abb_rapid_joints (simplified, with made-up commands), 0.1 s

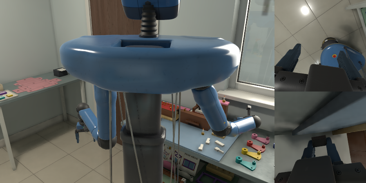R joints 47 26 59 62 -59 101, 620 -547 773, 88 17 -45, -19 98 0, 31. L joints 44 -5 112 0 -107 -27, 310 440 718, 0 0 -100, 30 -95 0, 94. Torso joints 585. Base. Camera -916 -124 1563, 92 17 -37, 17 -98 -1
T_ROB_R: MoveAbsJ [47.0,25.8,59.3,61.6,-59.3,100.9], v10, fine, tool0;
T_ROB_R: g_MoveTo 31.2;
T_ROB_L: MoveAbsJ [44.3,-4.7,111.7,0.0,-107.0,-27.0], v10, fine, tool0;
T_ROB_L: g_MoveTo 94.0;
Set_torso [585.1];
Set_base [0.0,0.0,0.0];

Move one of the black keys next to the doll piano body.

T_ROB_R: MoveAbsJ [47.7,22.0,72.1,58.5,-67.1,107.4], v600, fine, tool0;
T_ROB_R: g_MoveTo 24.4;
T_ROB_L: MoveAbsJ [44.4,-4.7,111.7,0.1,-107.0,-27.1], v10, fine, tool0;
Set_base [0.1,-0.1,0.0];
